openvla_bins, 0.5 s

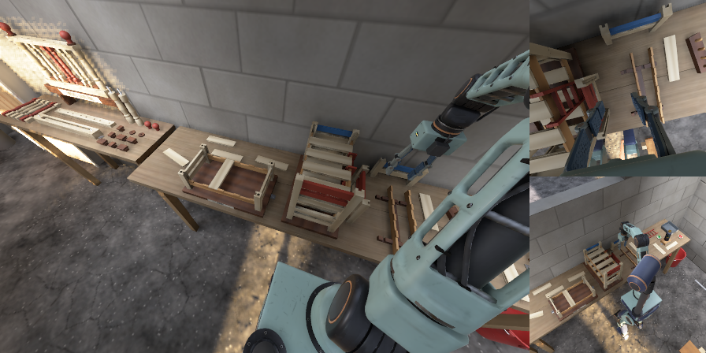R 480 -17 618, -1 60 80, 95 26 -19, 60. Base. Camera 713, 0 -61 -80

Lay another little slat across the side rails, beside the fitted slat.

209 173 163 128 128 128 111 128 128 128
